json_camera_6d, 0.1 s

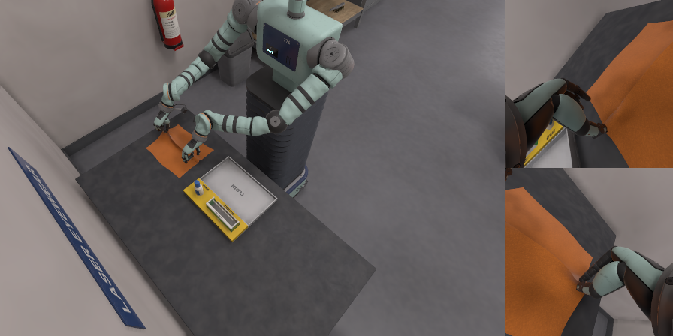R -417 -173 1335, -3 54 84, -71 58 -40, 0, tips 12 24 104, 16 34 102, 5 38 53. L -270 -46 1257, -3 55 84, 71 -58 40, 35, tips 13 -7 104, 13 -72 106, 5 -36 63. Base. Camera 1083, 2 -54 -84
{"right": {"position": [-0.417, -0.173, 1.335], "rotation": [0.705, 0.606, -0.369, -0.709, 0.583, -0.397], "gripper": 0.000, "thumb": [0.012, 0.024, 0.104], "index": [0.016, 0.034, 0.102], "middle": [0.005, 0.038, 0.053]}, "left": {"position": [-0.270, -0.046, 1.257], "rotation": [-0.706, -0.602, 0.372, 0.707, -0.580, 0.405], "gripper": 0.035, "thumb": [0.013, -0.007, 0.104], "index": [0.013, -0.072, 0.106], "middle": [0.005, -0.036, 0.063]}, "base": [0.000, 0.000, 0.000]}

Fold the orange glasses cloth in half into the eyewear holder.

{"right": {"position": [-0.417, -0.173, 1.335], "rotation": [0.705, 0.606, -0.369, -0.709, 0.583, -0.397], "gripper": 0.000, "thumb": [0.014, 0.040, 0.100], "index": [0.018, 0.023, 0.096], "middle": [0.005, 0.038, 0.053]}, "left": {"position": [-0.270, -0.046, 1.257], "rotation": [-0.706, -0.602, 0.372, 0.707, -0.580, 0.405], "gripper": 0.035, "thumb": [0.013, -0.007, 0.104], "index": [0.013, -0.072, 0.106], "middle": [0.005, -0.036, 0.063]}, "base": [0.000, 0.000, 0.000]}
